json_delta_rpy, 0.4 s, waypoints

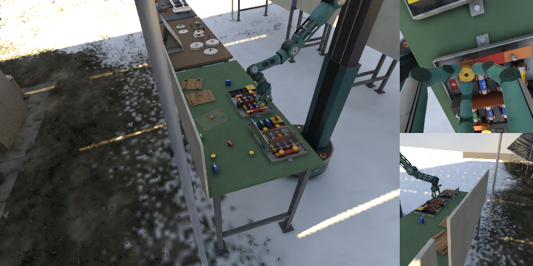R 514 121 920, -2 10 -99, 71 -70 -9, 21, tips 0 -18 151, 16 9 152, -16 9 151. Base. Camera 1143 1260 1890, -11 -72 -69, -97 24 -9

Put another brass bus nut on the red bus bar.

{"arm": {"position": {"x": 0.2, "y": 0.0, "z": -6.2}, "rotation": {"roll": 0.1, "pitch": -0.1, "yaw": 0.0}, "grip": 0.03, "thumb": {"thumb_x": 0.0, "thumb_y": 6.6, "thumb_z": -3.2}, "index": {"index_x": -9.1, "index_y": -7.1, "index_z": -5.1}, "middle": {"middle_x": 9.1, "middle_y": -6.1, "middle_z": -5.0}}}
